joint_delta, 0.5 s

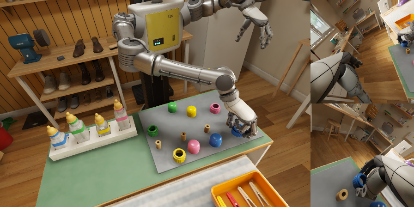R joints 85 33 -82 62 -109 50 -140, 781 -15 888, 0 0 -100, 96 27 0, 40, tips 14 23 134, 26 79 135, 7 80 135, -11 44 65. L joints 80 78 -57 143 72 -98 98, 531 244 1095, 0 0 -100, -96 -29 0, 104, tips 9 10 133, 25 -112 135, 7 -113 135, -11 -113 131. Torso joints 665. Base. Camera 1024 -445 1413, -70 26 -66, 42 90 -9

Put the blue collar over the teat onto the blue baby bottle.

R532655497681490570616485t501512498i499494499m500494498r500502496 B500500500
